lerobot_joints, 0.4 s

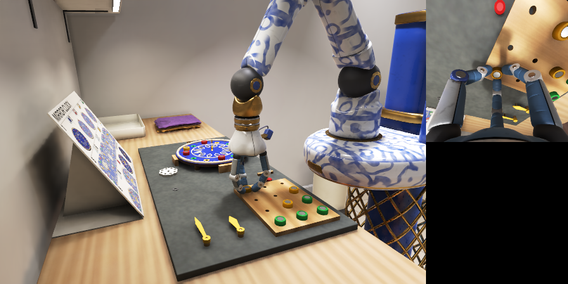R joints -11 30 -1 117 1 32 -77, 460 73 860, 1 0 -100, 6 100 0, 21, tips 0 -18 146, 16 9 146, -16 9 146. Torso joints 532. Base. Camera 741 656 1176, -30 -91 -29, -94 33 -4
{"j1.pos": -10.7, "j2.pos": 30.3, "j3.pos": -0.6, "j4.pos": 117.4, "j5.pos": 0.7, "j6.pos": 32.0, "j7.pos": -76.7, "grip.pos": 15, "thumb_x.pos": 0.0, "thumb_y.pos": -18.4, "thumb_z.pos": 146.4, "index_x.pos": 16.3, "index_y.pos": 9.2, "index_z.pos": 146.5, "middle_x.pos": -16.0, "middle_y.pos": 9.5, "middle_z.pos": 146.3, "t1.pos": 532.1, "forward.pos": 0.0, "left.pos": 0.0, "turn_left.pos": 0.0}

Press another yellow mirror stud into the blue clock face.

{"j1.pos": -10.7, "j2.pos": 29.8, "j3.pos": -0.6, "j4.pos": 117.2, "j5.pos": 0.6, "j6.pos": 32.6, "j7.pos": -76.7, "grip.pos": 2, "thumb_x.pos": 0.0, "thumb_y.pos": -10.8, "thumb_z.pos": 143.8, "index_x.pos": 6.2, "index_y.pos": 3.2, "index_z.pos": 141.8, "middle_x.pos": -6.6, "middle_y.pos": 3.7, "middle_z.pos": 141.8, "t1.pos": 532.0, "forward.pos": -0.1, "left.pos": -0.2, "turn_left.pos": 0.0}
